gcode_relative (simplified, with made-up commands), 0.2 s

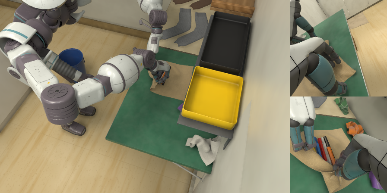R 719 9 860, -7 -5 -100, 74 67 -8, 0, tips 18 51 153, 30 61 154, 4 59 154. L 631 156 829, 0 -3 -100, -21 98 -3, 59, tips 21 -18 153, 30 -98 155, 6 -98 155. Base. Camera 931 -805 1918, -19 53 -83, 95 32 -1

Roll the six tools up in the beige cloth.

T2 G91 G1 X1.6 Y-1.6 Z-4.1 A0.0 B0.0 C0.0 S59.4
